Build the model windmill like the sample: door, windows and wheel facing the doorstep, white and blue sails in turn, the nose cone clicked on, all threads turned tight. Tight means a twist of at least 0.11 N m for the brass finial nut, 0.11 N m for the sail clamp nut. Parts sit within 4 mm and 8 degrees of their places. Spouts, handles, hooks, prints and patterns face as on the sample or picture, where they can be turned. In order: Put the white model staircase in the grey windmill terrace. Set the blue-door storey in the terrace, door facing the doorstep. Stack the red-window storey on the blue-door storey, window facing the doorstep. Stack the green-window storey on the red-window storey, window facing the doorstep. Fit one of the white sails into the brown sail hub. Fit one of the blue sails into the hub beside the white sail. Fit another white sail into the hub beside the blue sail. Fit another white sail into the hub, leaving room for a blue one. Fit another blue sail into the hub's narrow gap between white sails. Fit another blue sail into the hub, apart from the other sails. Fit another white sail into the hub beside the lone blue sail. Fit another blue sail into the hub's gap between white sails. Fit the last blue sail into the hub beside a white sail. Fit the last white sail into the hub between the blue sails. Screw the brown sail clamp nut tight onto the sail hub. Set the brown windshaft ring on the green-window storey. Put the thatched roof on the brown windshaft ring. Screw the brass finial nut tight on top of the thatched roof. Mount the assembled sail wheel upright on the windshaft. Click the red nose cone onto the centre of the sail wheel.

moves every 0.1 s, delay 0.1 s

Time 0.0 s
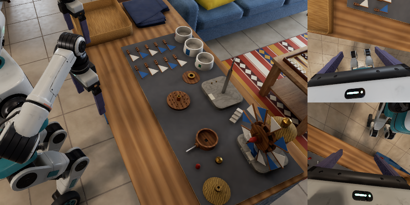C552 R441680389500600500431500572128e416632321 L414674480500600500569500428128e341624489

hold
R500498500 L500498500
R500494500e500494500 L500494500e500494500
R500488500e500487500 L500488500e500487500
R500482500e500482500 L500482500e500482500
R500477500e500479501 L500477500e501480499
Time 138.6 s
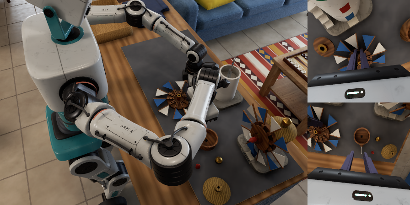C552 R539699373500600500539500408038e509620305 L540726432500600500504500400011e480642474

hold
hold
hold
L500503500
L500507501
L500509501
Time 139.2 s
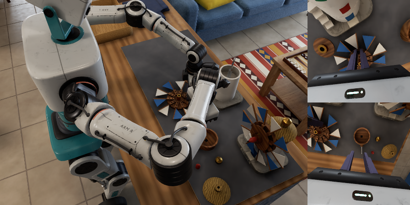C552 R539699373500600500539500408038e509621305 L541727432500600500503500400011e480642474

L500508500
L500506500
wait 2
L500501500500500500510
L500501500500500500503
R501498496500502500500 L500496500
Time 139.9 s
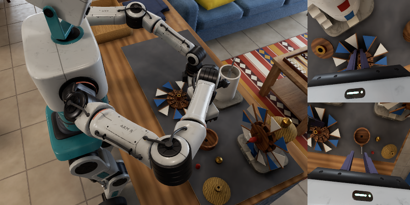C552 R539699373500600500539500408038e509620305 L540729432500600500503500400011e480644474

R502493491500504500500 L500489501
R505486482500508500500 L502484511500494500500
R508477471500514500500 L504485529500483500500
R509472463500517500500 L506489545500476500540
R510470460500518500500 L507496552500473500500e494496526
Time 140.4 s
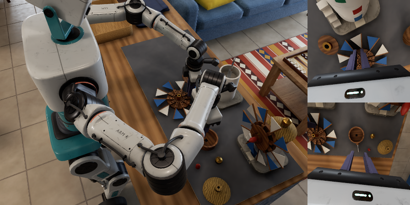C552 R541693364500600500526500404038e505622299 L542724439500600500516500401014e479641478

R511470459500519500500 L508502553500471500500e494499522
R511470458499519500500 L508506551500472500500e495502517
R511477457499519500500 L506508542500477500500
R512487456499520500500 L504507530500484500500
R510497460499518500500 L502505516500491500500
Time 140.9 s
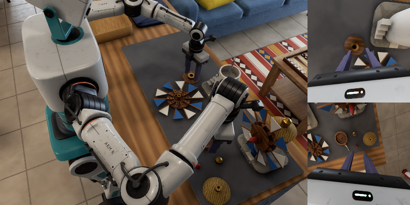C552 R547677342500600501491501400038e495627289 L546725466500600500562500421054e476641490

R507502472499513500500 L501502506
R504502485499507500500
R502501494
hold
hold
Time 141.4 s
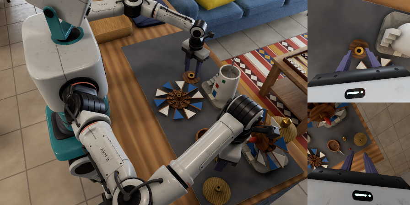C552 R550677328500600501470501405038e491631286 L546726470500600500568500427054e476642491

L500506499
L501511499
L501513499
L500511499
L500507500
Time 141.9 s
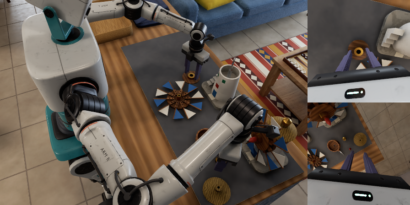C552 R550677328500600500470500404038e491631286 L547730470500600500568500427054e476645489

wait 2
L500500500500500500460
L500500500500500500460
L500500500500500500460
hold
L500500500500500500460
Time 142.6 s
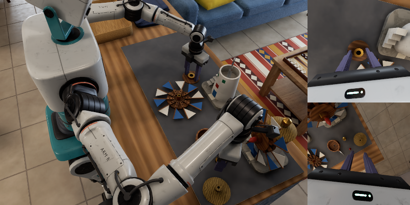C552 R550677328500600500471500404038e491631286 L547732470500600500568500427050e476646489

L500500500500500500490
L500500500500500500490
L500500500500500500490
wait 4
L502495505
L503489507500498500500
L498477495498494498500
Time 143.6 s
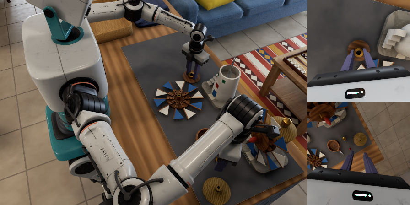C552 R550677328500600500471500404038e491631286 L547730471500600500568500427034e476646489

L490467478497490496500
L482471465496487495500e491472521
L478483457496485495500
L476493453495484494500
L476498452495483494500
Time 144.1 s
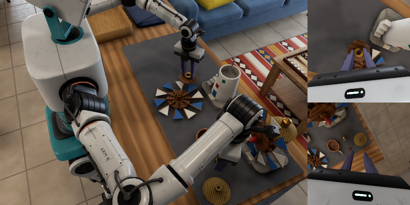C552 R550677328500600500470500404038e491631286 L539718455510599496582489445034e472634498

L477500454495483494500
L478500456496485494500e503487491
L484501467497489496500
L490503481498492498500
L496503491
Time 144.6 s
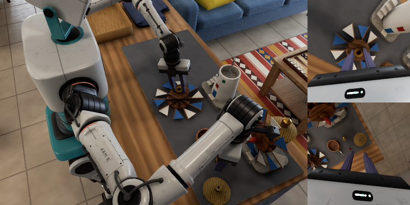C552 R550677328500600500470500404038e491631286 L528718433522597493592477469034e472628497

hold
hold
hold
hold
L499503500500499499500
L499507499500498499500
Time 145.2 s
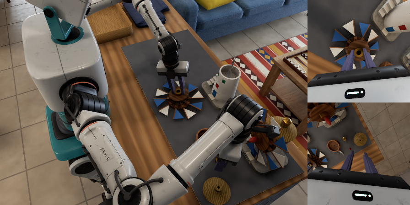C552 R550677328500600500471500404038e491631286 L527719432523597493593476471034e473628496

L500508499
L502506499
L503503499
L503501499500500501500
L503501499501500504500
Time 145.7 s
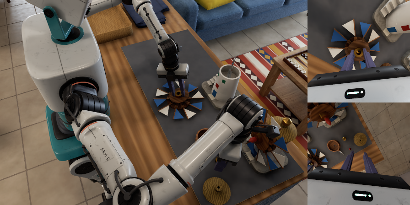C552 R550677328500600500470500404038e491631286 L528722432523597493593476473034e473630495

L502502500502500507500
L501502500503500508500
L500502500503500509500
L500502500503500509500
L501503500502500508500
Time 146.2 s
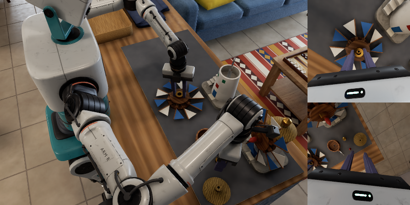C552 R550677328500600500470500404038e491631286 L529723431508600498596491472034e476633488

L500505499501500506500
L500506499501500504500
L500504500
hold
hold
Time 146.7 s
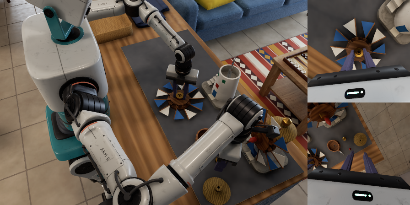C552 R550677328500600500471500404038e491631286 L529725431500600500596500472034e478636482

hold
L500502501500514500500
L500502501500529500500e501501499
L500502501500541500500
L500502501500550500500
L500502501500553500500e500503501
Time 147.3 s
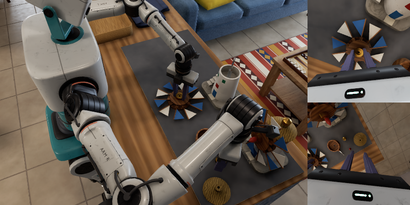C552 R550677328500600500470500404038e491631286 L529725431500600500578500437034e478637483

L500502501500554500500
L500502501500554500500
L500502500500554500500e500505501
L500502500500554500500
R500500500 L500502500500554500500e500503500
